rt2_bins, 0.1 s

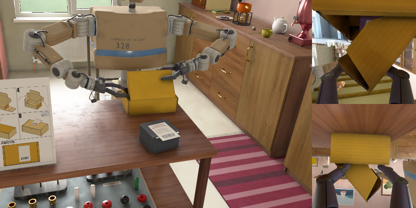R 416 -126 884, 2 95 -32, -100 2 0, 69, tips 0 -43 146, 0 42 147. L 408 51 952, 11 -97 -21, 99 11 1, 59, tips 0 37 146, 0 -38 147. Base. Camera 1732 -436 1497, -84 30 -44, 31 95 6

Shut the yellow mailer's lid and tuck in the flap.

0 128 128 128 128 128 128 105 128 128 128 128 128 128 128 128 121 130 120 127 143 128 128 128 128 129 127 128 128 128
